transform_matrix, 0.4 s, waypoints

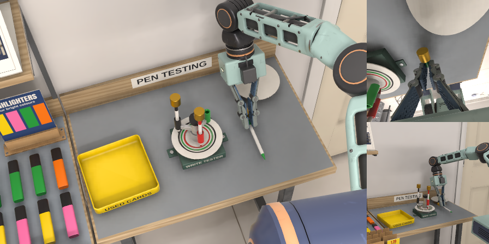R 556 35 47, -40 -3 -92, 7 -100 0, 7. Base. Camera -150 302 1159, 55 -8 -83, -23 -97 -6
matrix: 0.916 0.072 -0.396 0.556 0.065 -0.997 -0.030 0.035 -0.397 0.002 -0.918 0.047; gripper: 0.007
base: 0.000 0.000 0.000

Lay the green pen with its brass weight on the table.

matrix: 0.919 0.069 -0.388 0.556 0.063 -0.998 -0.027 0.035 -0.389 0.000 -0.921 0.042; gripper: 0.000
